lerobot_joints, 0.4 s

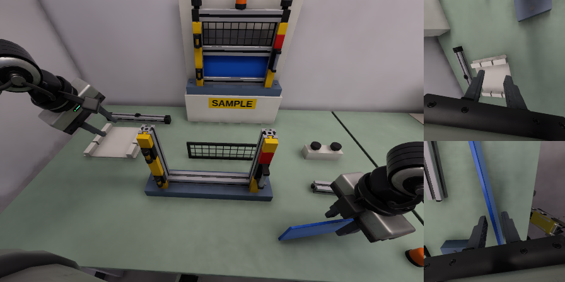R joints 90 63 -105 132 -100 79 137, 319 -223 83, 0 0 -100, -92 -39 0, 28. L joints 102 97 -95 128 -100 75 -76, 377 391 193, 42 0 -91, -86 31 -40, 37. Torso joints 402. Base. Head 15 45. Camera 119 21 478, 68 18 -71, 26 -97 0
{"right_j1.pos": 90.2, "right_j2.pos": 63.4, "right_j3.pos": -105.1, "right_j4.pos": 131.7, "right_j5.pos": -100.1, "right_j6.pos": 78.8, "right_j7.pos": 136.6, "right_grip.pos": 25, "left_j1.pos": 102.2, "left_j2.pos": 97.2, "left_j3.pos": -95.4, "left_j4.pos": 127.8, "left_j5.pos": -100.3, "left_j6.pos": 74.8, "left_j7.pos": -75.9, "left_grip.pos": 33, "t1.pos": 402.4, "forward.pos": 0.0, "left.pos": 0.0, "turn_left.pos": 0.0, "pan.pos": 14.9, "tilt.pos": 45.0}

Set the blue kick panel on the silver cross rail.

{"right_j1.pos": 89.4, "right_j2.pos": 63.3, "right_j3.pos": -105.4, "right_j4.pos": 131.4, "right_j5.pos": -101.2, "right_j6.pos": 78.1, "right_j7.pos": 136.7, "right_grip.pos": 25, "left_j1.pos": 102.2, "left_j2.pos": 97.2, "left_j3.pos": -95.4, "left_j4.pos": 127.8, "left_j5.pos": -100.3, "left_j6.pos": 74.8, "left_j7.pos": -75.9, "left_grip.pos": 33, "t1.pos": 402.4, "forward.pos": 0.1, "left.pos": 0.0, "turn_left.pos": 0.0, "pan.pos": 14.9, "tilt.pos": 45.0}
